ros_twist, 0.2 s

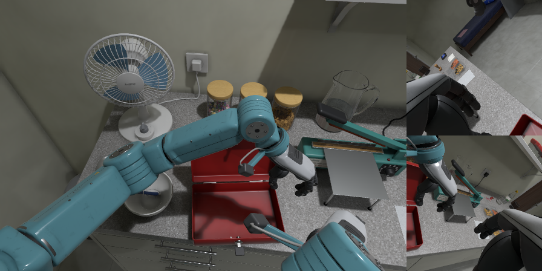R 477 6 312, 0 0 -100, 100 0 0, 96, tips 15 -12 123, 21 106 124, 4 106 125. L 587 136 209, 0 0 -100, -62 78 0, 40, tips 16 -19 125, 21 -74 125, 4 -74 125. Camera 252 19 762, 39 51 -77, 79 -61 -1

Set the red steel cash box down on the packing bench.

finished: true
